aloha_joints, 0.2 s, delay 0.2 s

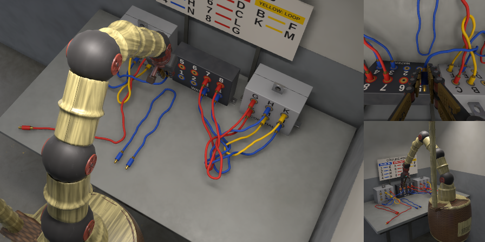R joints -8 24 13 104 3 20 -3, 675 98 179, 33 7 -94, -14 99 2, 15. Torso joints 262. Base. Camera -112 -385 1450, 44 23 -87, 50 -86 2
[-0.140, 0.415, 0.220, 1.807, 0.058, 0.354, -0.048, 0.11, 0.262, 0.000, 0.000, 0.000]

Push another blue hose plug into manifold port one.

[-0.133, 0.697, 0.194, 1.550, -0.012, 0.624, 0.103, 0.00, 0.261, 0.000, 0.000, 0.000]
